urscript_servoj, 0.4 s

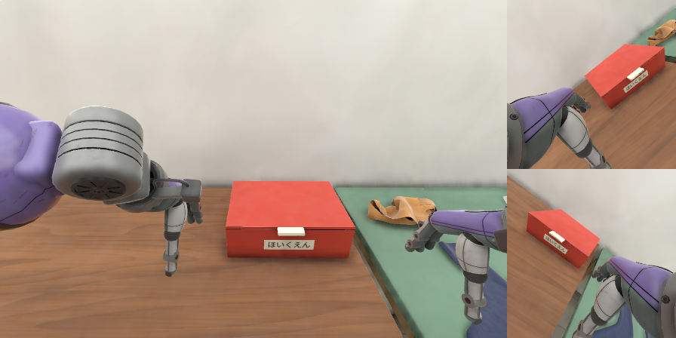R joints 142 70 -101 128 -109 67 -128, 492 -219 166, -1 0 -100, 98 17 -1, 96, tips 15 -12 123, 21 105 124, 4 106 126, -13 107 122. L joints 137 59 -93 129 66 -82 75, 494 174 177, 0 -1 -100, -100 -5 0, 96, tips 15 12 123, 21 -106 124, 4 -106 126, -13 -107 122. Torso joints 327. Base. Head 9 26. Camera 206 14 459, 89 14 -44, 15 -99 0
servoj([2.4823, 1.2274, -1.7652, 2.2262, -1.9020, 1.1723, -2.2325]) # right
rq_move(0) # right
set_thumb([0.015, -0.012, 0.123]) # right
set_index([0.021, 0.105, 0.124]) # right
set_middle([0.004, 0.106, 0.126]) # right
set_ring([-0.013, 0.107, 0.122]) # right
servoj([2.3957, 1.0308, -1.6276, 2.2525, 1.1502, -1.4244, 1.3113]) # left
rq_move(0) # left
set_thumb([0.015, 0.012, 0.123]) # left
set_index([0.021, -0.106, 0.124]) # left
set_middle([0.004, -0.106, 0.126]) # left
set_ring([-0.013, -0.107, 0.122]) # left
set_torso([0.327])
set_base([0.000, 0.000, 0.0000])
set_head([0.1513, 0.4513])

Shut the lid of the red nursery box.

servoj([2.4797, 1.2254, -1.7664, 2.2204, -1.9031, 1.1684, -2.2349]) # right
set_index([0.021, 0.105, 0.125]) # right
servoj([2.3937, 1.0268, -1.6289, 2.2465, 1.1484, -1.4226, 1.3098]) # left
set_thumb([0.015, 0.013, 0.123]) # left
set_index([0.021, -0.105, 0.125]) # left
set_ring([-0.013, -0.106, 0.122]) # left
set_base([-0.109, -0.005, 0.1013])
